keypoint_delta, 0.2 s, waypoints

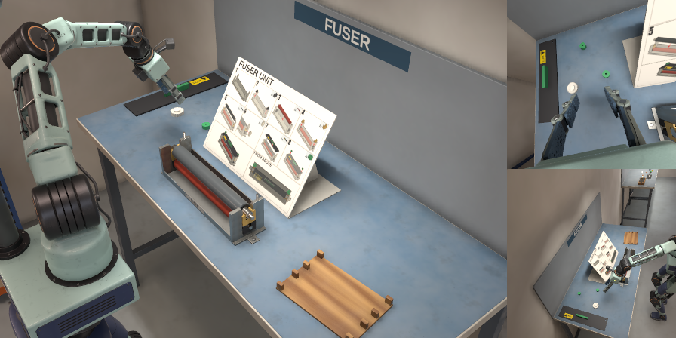R -268 862 1519, 29 87 40, 67 11 -73, 60. Base. Camera 1013, -1 61 79, 100 2 0

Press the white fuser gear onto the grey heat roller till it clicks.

R493530544476497504500491532 B500500500
